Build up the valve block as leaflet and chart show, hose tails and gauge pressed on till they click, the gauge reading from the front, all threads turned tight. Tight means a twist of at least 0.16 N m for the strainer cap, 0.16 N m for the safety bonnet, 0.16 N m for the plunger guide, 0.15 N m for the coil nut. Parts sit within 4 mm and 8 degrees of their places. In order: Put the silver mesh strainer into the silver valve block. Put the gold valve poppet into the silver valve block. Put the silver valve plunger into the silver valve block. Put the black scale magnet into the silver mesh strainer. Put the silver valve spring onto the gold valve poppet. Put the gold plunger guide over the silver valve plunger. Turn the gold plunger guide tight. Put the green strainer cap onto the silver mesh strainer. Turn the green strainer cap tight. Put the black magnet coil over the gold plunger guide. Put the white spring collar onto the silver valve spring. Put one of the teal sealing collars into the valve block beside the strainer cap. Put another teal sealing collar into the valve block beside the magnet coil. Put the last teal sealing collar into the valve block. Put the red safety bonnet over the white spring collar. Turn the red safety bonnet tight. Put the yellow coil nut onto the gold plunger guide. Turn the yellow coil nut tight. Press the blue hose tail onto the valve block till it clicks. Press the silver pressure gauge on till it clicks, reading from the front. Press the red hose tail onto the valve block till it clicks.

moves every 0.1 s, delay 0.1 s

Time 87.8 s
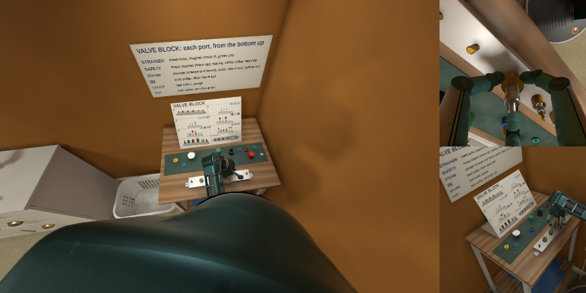C557 R508698327500600501405500470028t500477651i519511652m481511651e502647257 E520557

R500499500499533500500t500498500i501501500
R500499500500508500500t500498500i501501500m499501500
R500499500500479500500t500498500i501501500m498501500
R500500499500458500500t500498500i502501500m498501500
R500500499499447500500
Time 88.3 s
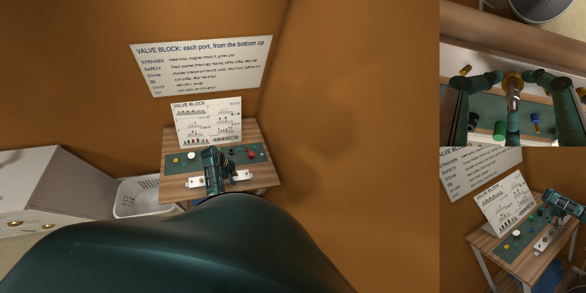C557 R508697328500600500400500506034t500474652i522513653m479512651e501645263 E520557

R500500499500445500500m499501500
R500500500501446500500t500499500i502501499m498501500
R500500500501446501500t500501501i497498500m501500501
R500500500500446501500t500504501i496498500m502499501
R500500500501449500500m503498501
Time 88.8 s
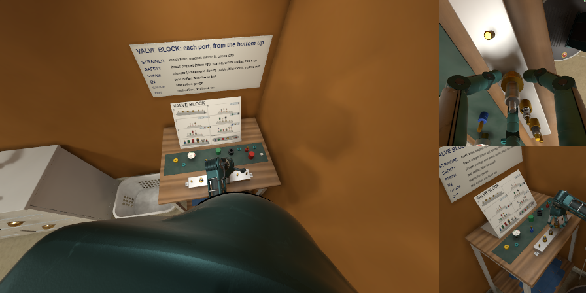C557 R508697328500600499437499422038t500472652i524514652m477514652e504647249 E520557

R500500501502468500500i499500500m501499500
R501500500501492500500t500507497i490495496m508495496
R500500500500521500500t500513493i482490490m516491491
R500500500500542500500
R500499500500552500500i484491492m514492493
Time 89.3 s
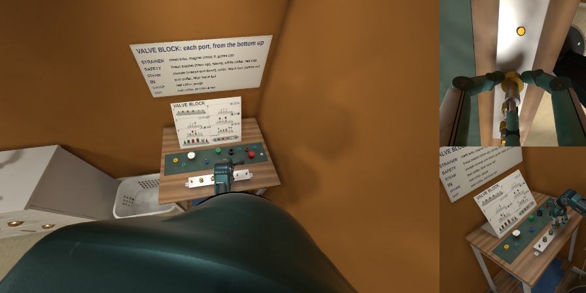C557 R508697328500600500476500403030t500476652i520512652m480511652e504648246 E520557

R500499500500555500500t500514494i482490490m516491492
R500499500500555499500t500516493i480489489m518490490
R500499500500555499500t500517492i478487487m520488489
R500499500500555500500
R500499500500551500500
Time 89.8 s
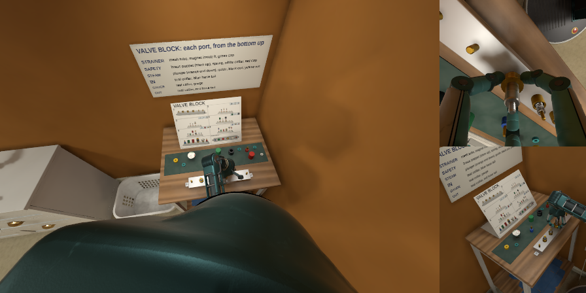C557 R508698327500600500404500470028t500477651i519511651m481511651e502646257 E520557

R500498500499533500500
hold
Rt500512495i484491492m513493493
R500498500500500500500i485491492m513493494
hold
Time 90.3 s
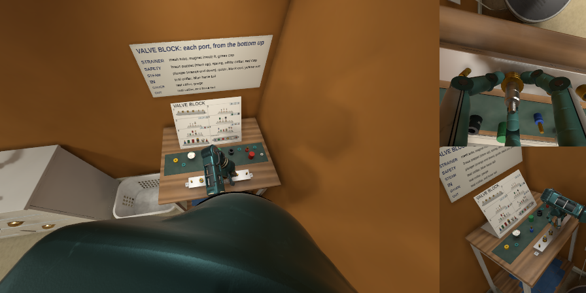C558 R508698327500600500402500519028t500477651i519511651m481511651e501645265 E520557

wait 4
R500497500
hold
hold
R500498500500499500500t500510496i487493494m511494495
R500498500500498500500t500503499i495497498m504498498
R500498500500497500500t500499500i501500500m499500500
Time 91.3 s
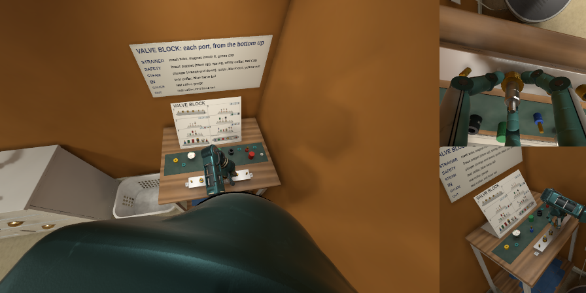C557 R508697328500600500402500518029t500476652i520511652m481511651e501645266 E520557

R500498499500494500500t500499500m499501500
R500499499500477500500t500498500i501501500m498501500
R500500499500459500500t500498500i501501500m498501500
R500500499500448500500t500497499i502501499m498501500
R500500499500446500500m498501500
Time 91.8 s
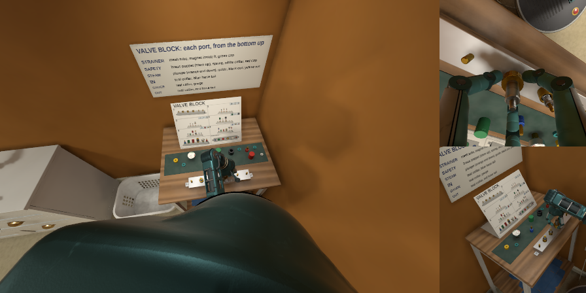C557 R508697328500600500403500477035t500473652i522513652m479512651e502646261 E520557

R500500499500447500500t500499500i502501500m498501500
R500501500500446501500t500501501i499499501m500500501
R500501500501446501500t500502501i498499501m502499501
R501500500501451501500t500503501i497498501
R501499500501469500500t500504500i496498500m504498500
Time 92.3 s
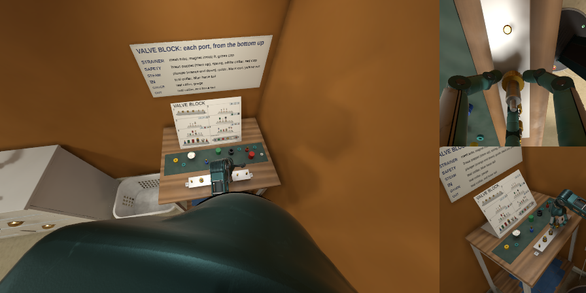C557 R508697328500600499463499407036t500473652i523513653m478513652e504648247 E520557

R501500500501492500500t500505500i500500499
R500501500500521500500t500504498i494496497m505497498
R500501500500542500500t500508496i486492493m512493494
R500500500500553500500t500510495i485491493m514492493
R500500500500554500500t500512495i484491492m515491492
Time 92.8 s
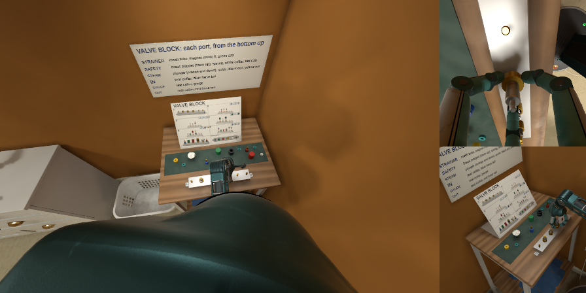C557 R508697328500600500453499412030t500476652i520512652m481511652e504648247 E520557

R500500500500555499500t500514494i482490491m517490491
R500500500500555499500t500511495i486492493m514492493
R500499500500555500500t500504499i495497498m505497498
R500499500499550500500t500499500i501500500m499500500
R500499500499532500500t500498500i501501500m499501500
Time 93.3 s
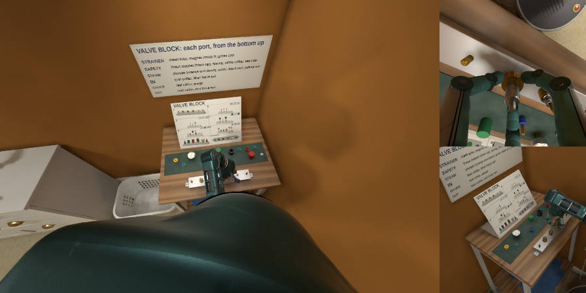C557 R508697328500600501400500499030t500476652i520512652m481511652e502646260 E520557

R500500500499508500500t500498500i502501500m498501500
R500500499500479500500t500498500i502501500m498501500
R500500499500457500500t500497500i502501500m498501500
R500500499500447500500t500498500i502501500m497502500
R500500500500445500500i502501500m497502500
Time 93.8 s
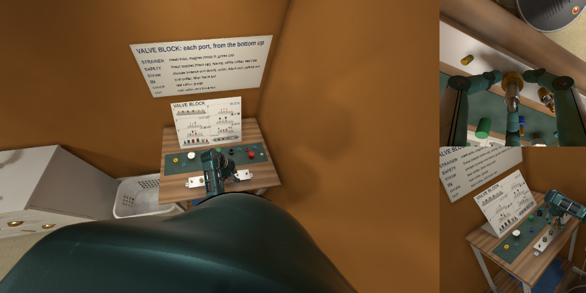C557 R508697328500600500402500478037t500472652i523513652m478513652e502646261 E520557

R500500500500446500500t500499500i502501500
R500500500500446501500t500501501i498499501m502499501
R500500500501446501500t500504501i497498501
R500499501502449501500i496498500m504498500
R500499501502468500500t500505500i496497500m504498500
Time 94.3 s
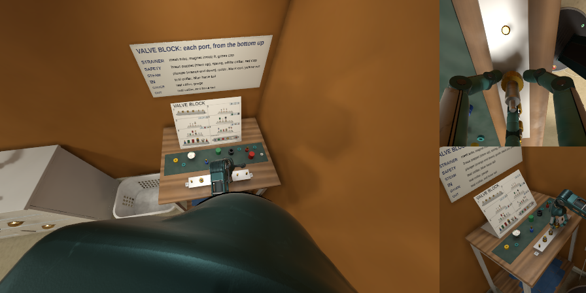C557 R508697327500600498454499411037t500473653i523513653m477513653e504648247 E520557

R501500500501492500500t500505498i493496497m507496497
R500500500500521500500t500511495i484491493m514492493
R500501500499542500500t500513493i482490490m517490491
R500500500500552500500t500513494i483490491m516491492
R500499500500554500500t500514494i481489490m517490491
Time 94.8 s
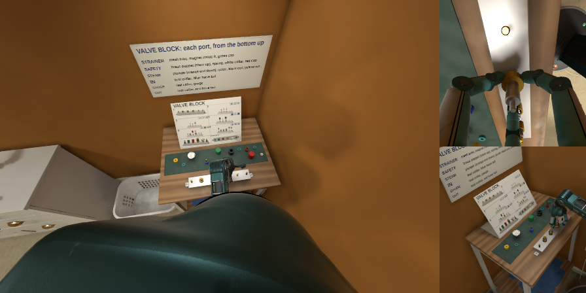C557 R508697327500600499445499417029t500477652i520512652m481511651e504648247 E520557

R500499500500555499500t500516493i479488489m519489490
R500499500500555499500t500518492i478487487m521487488
R500499500500555499500
R500499500500551500500t500516493i481489490m518489490
R500499500499533500500t500518492i479488488m520488488
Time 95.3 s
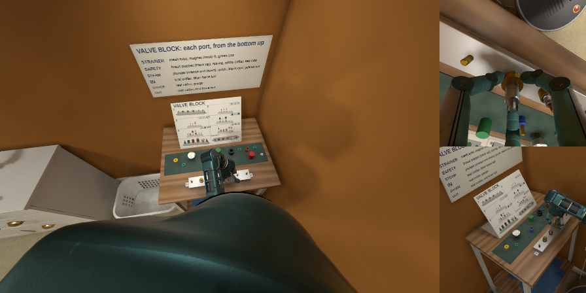C557 R508697327500600500400500498028t500477652i519511652m481511651e502646260 E520557

R500500499499514500500i478487487m520488488
R500500499
hold
Rt500514494i483490491m515491492
R500500499500499500500t500505498i494496498m505497498
R500500499500498500500t500499500i501500500m499500500
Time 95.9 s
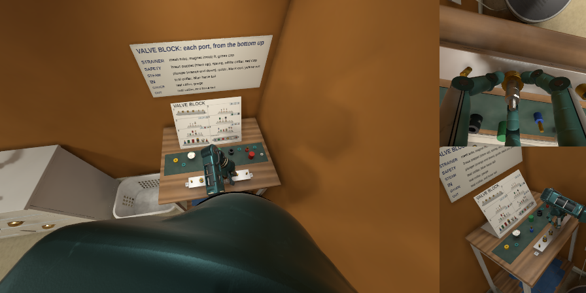C557 R508697328500600500402500519028t500477652i519511652m482510651e501644266 E520557

R500500499500497500500t500499500
R500500499500494500500t500498500i501501500m499501500
R500501499500477500500t500498500i502501500m499501500
R500501500500459501500t500497500i503502500m498501500
R500500500500449500500m498501500
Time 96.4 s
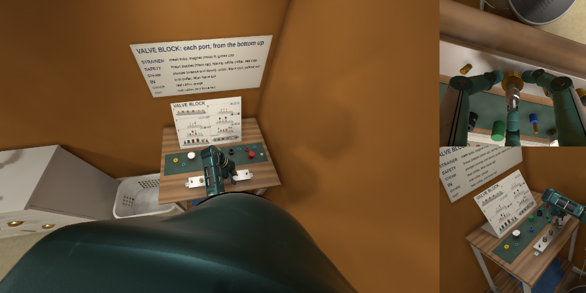C557 R508697328500600500401500510033t500474652i521512652m479512652e501645263 E520557

R500499500501446500500i502501500m498501500
R500499499501446500500t500499500i502501500m497502500
R500500500501446501500t500502500i498499500m501499500
R500500500501446501500t500504500i496498500m503498501
R501500501501450500500t500504500m503498500
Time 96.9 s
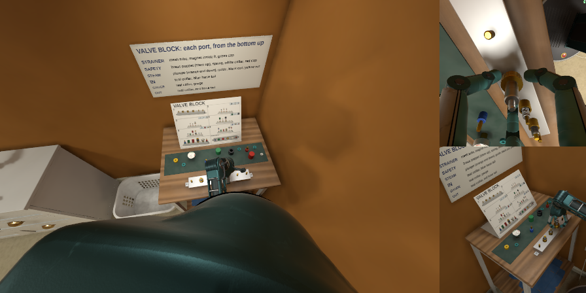C557 R508697328500600499438499421039t500472652i524514652m476514652e504647249 E520557

R501499501501469500500t500504500i496498500m503498500
R500499500501493500500t500504499i495497498m505497498
R500500500500521500500t500511495i486492493m515492493
R500500500500542500500t500518491i478487487m522487487
R500500500500553500500t500515493i482489490m518489490
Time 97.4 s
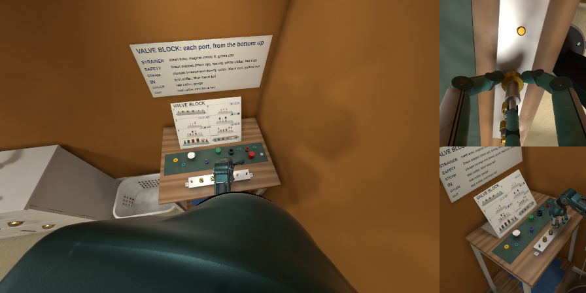C557 R508697328500600499469500405030t500476652i520511652m481511652e504648246 E520557

R499500500500555500500t500516493i481489489m520488489
R500500500500556499500t500519491i478487487m521488488
R500501501500556499500t500521490i478487487m523486486
R500501500499556500500
R500501501499552500500t500520490i477486486
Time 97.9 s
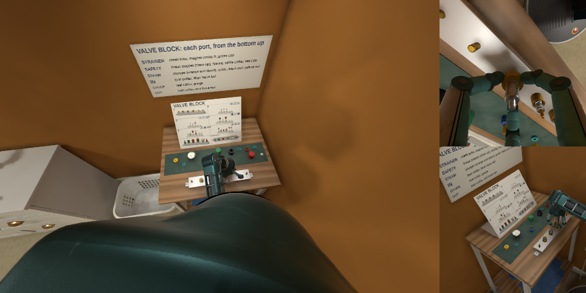C557 R508697328500600501405500469027t500477651i519511651m482510651e502646257 E520557

R500501501499534499500
R501502499
hold
R501502497499501501500
R500500499500500500500
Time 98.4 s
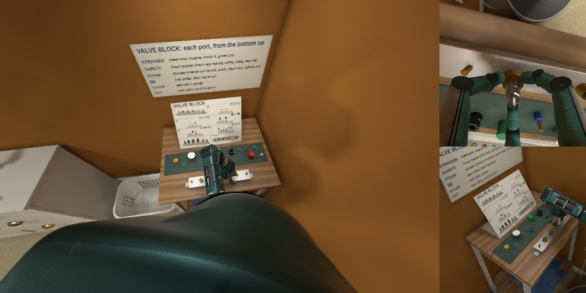C557 R508697328501600501402501518027t500478651i520511651m483510650e501645266 E520557

hold
Ri475485485
hold
Rt500516492i479487488m519489489
Rt500507497i491494496m508495496
Rt500499500i500500501m500500501
Rt500499500i501500500m499500500
Rt500499500i501501500m499501500
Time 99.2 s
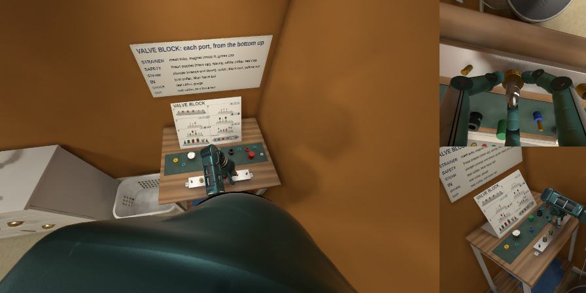C557 R508696328501600501401501517029t500476651i521512651m482510651e501645266 E520557

Rt500498500i502501499m499501499
Rt500497500i502501500m498501499
Ri502501500
Rt500499500
R500496500499497501500m498501500
R500491499499493501500t500499501i502501501m497502502
R500478499500489501500t500498501m496502502
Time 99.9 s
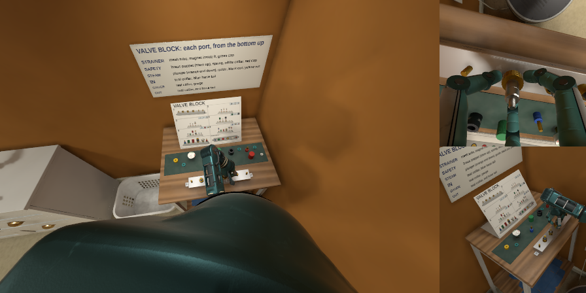C557 R508697328501600500402501517036t500473651i523514651m479512651e501645266 E520557

R500466500500487500500t500497501i503502501m496502501
R499462505500488500500t500497500m497502500
R497469512500488500500t500498500
R495481526500485500500
R492492540500480500500
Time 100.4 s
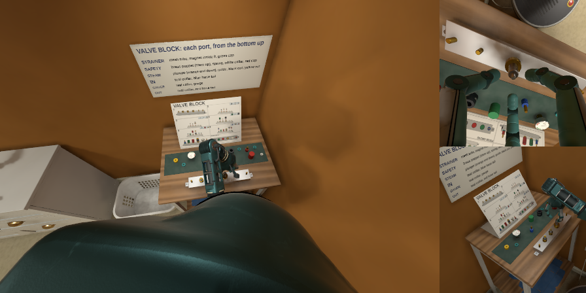C557 R508681330500600500400500496044t500469652i526515652m474515652e500644267 E520557

R490499549500474500500
R488501554500470500500
R488507555500468500500
R488515555501468500500
R490525549501471501500
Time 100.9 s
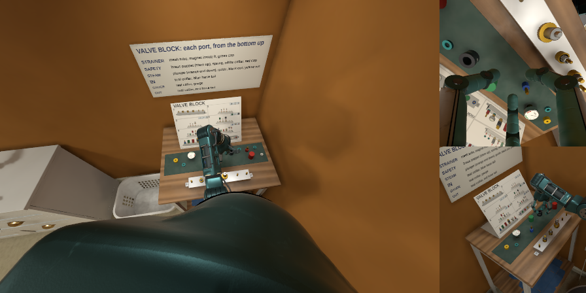C557 R503680354500600499413500451045t500469652i527515652m473515652e498638283 E520557

R491531542501475501500
R494527528502484501500
R496518515502492501500
R499508505
R500503501
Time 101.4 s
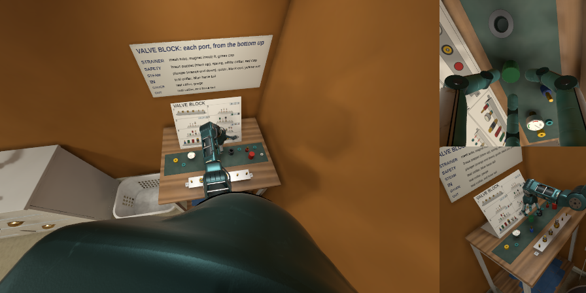C558 R499692372500600499436499423045t500469652i527515652m473515652e497631294 E520557

hold
hold
hold
hold
R500501500
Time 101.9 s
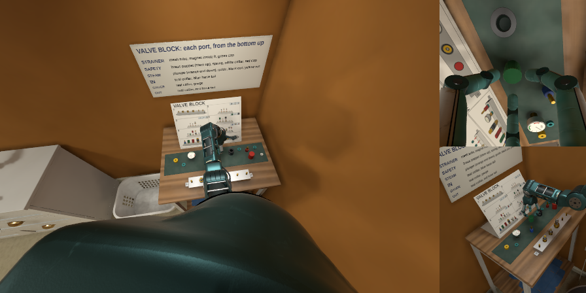C557 R499693373500600500436500423045t500469652i527515652m473515652e497631294 E520557

R500502500
hold
hold
hold
R500502501
R499506501
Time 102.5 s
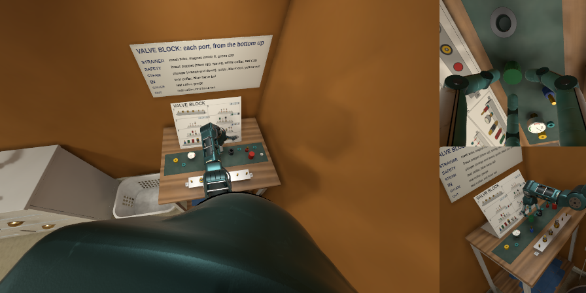C557 R499694373500600500436500423045t500469652i527515652m473515652e497631294 E520557

R500512500
R500516500t500502500i498499500m502499500
R500514500t500505500i496498500m503498500
R500509500
R500505500500499500500t500505500i496498500m503498500
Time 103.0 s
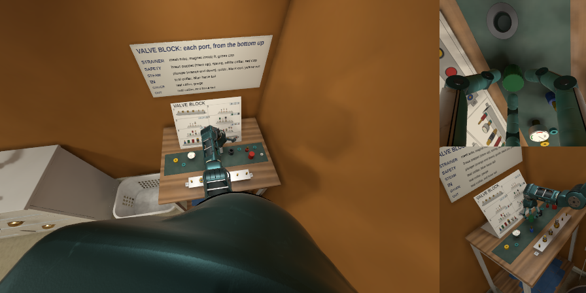C557 R499699373500600500436499423043t500470652i526515652m474515652e497630296 E520557

R500501500500498500500t500504500i496498500m503498500
Rt500504500i496498500m503498500
Rt500505500i496498500m503498500
Rt500499500i500500499m504498500
Rt500503498i495497497m504498498
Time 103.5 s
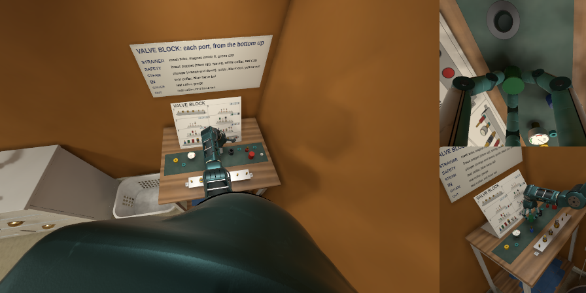C557 R499700373500600500437499422032t500476653i521512653m478513652e497630295 E520557

R500500499t500508496i489494495m509495496
R498495496500498500500
R496487491500495500500
R491475481501491500500
R486466471500486500500
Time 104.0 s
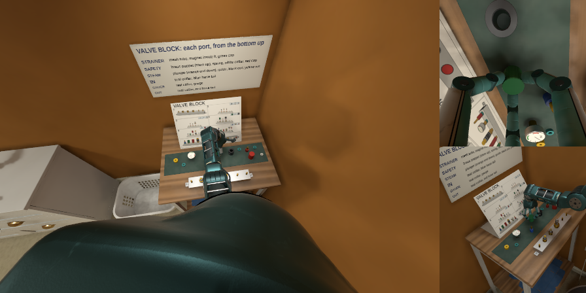C557 R498698371500600500440500420030t500478652i520512652m479512652e497632292 E520557

R482462463500482500500t500508497i489493495m510494495
R477464451499476500500t500509497i488493495m512493495
R472470440499471500500t500510496i487492494m512493494
R470482435499468500500
R470493436499468500500
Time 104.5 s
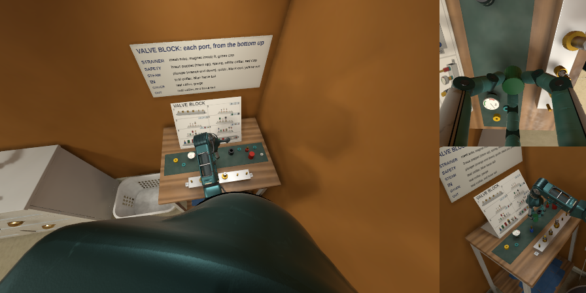C557 R488681350500600501472501404029t500478652i520512652m480512652e498643271 E520557

R473500442499471500500
R478504454499477500500
R486508471498486501500
R492510485498492501500i488492494m511494495
R497507495t500508497i489493495m510494496
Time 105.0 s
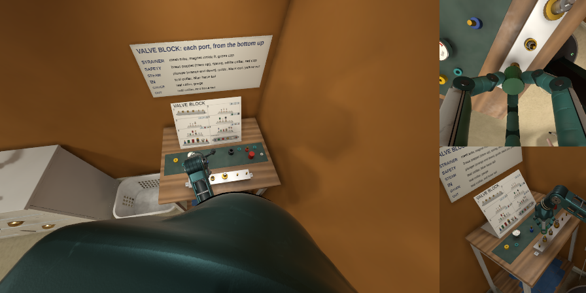C557 R476680326501600501514501401029t500478652i520512652m480512651e502647251 E520557

Rt500506498i491494497m508496497
hold
Ri491494496
R500501500i491494496
R500503500499500501500
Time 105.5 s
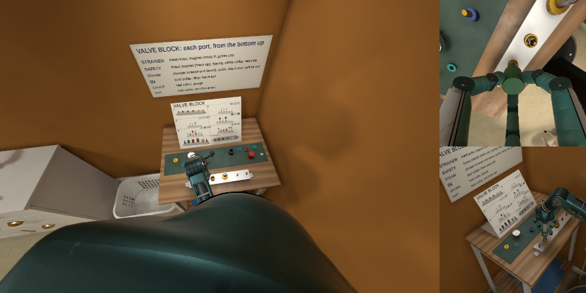C557 R475682323500600499518499402030t500478652i520512652m480512652e502647249 E520557

R500505500498500502500
R501505501
R501505501
R500505500
R500505499
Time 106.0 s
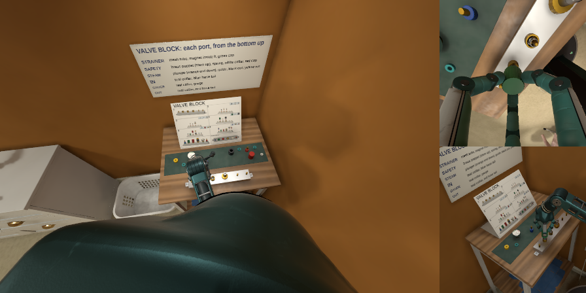C557 R475684323498600498518498402030t500478652i520512652m480512652e502647249 E520557

R500505500
R500505500
R500505500
R500505500
R500505500
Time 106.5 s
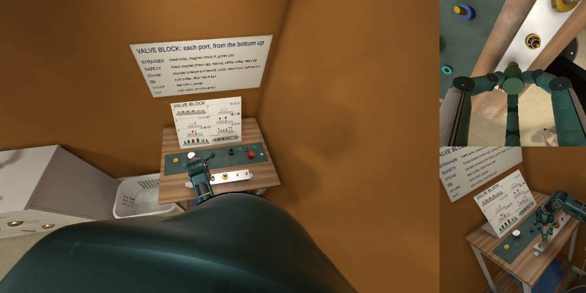C557 R475687323498600498518498402030t500478652i520512652m480512652e503647248 E520557

R500505500
R500505500
R500505500
R500505500
R500505500
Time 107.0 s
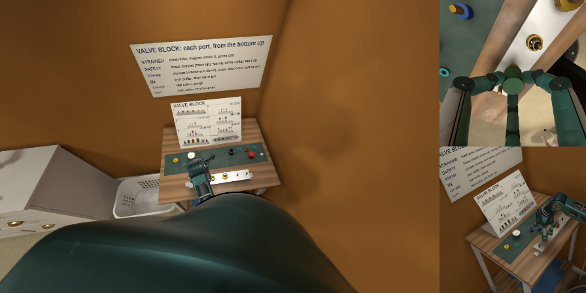C557 R475690323498600498518498402030t500478652i520512652m480512652e503648248 E520557

R500503500
R500502500t500507497i491493495
Rt500508497i489492495m510494496
Rt500509496i488492494m511493495
R500500500t500510496i487491494m512493494
Ri487491494
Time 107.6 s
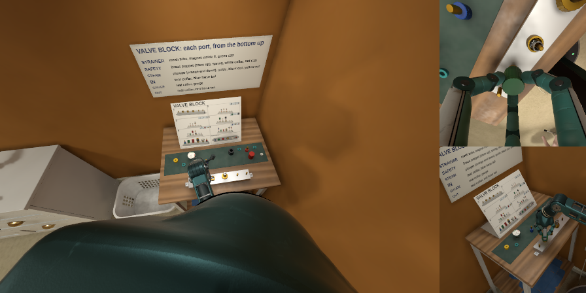C557 R475691323498600498518498402029t500478652i520512652m480512652e503648247 E520557

Ri487491494
Ri487491494
hold
R500501500500512500500t500511496i486490493m514492494
R500501500500535500500t500512495i484490492m515491493
R500501499500552500500t500513494i483489491m517490491
R500502499500559500500t500515493i480487489m519489490
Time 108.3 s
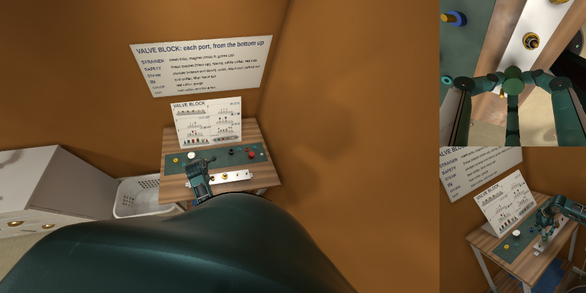C557 R475691323498600498497498400029t500478652i520511652m480512651e502647248 E520557

R499502500500561499500t500509497i489493495m511494495
R499501500500562499500t500501500i499499500m501499500
R499500500500551499500t500499500i501500500m499501500
R499499500499527498500t500498500i501501500m498501500
R499498500498496497500t500498500i501501500m498501500
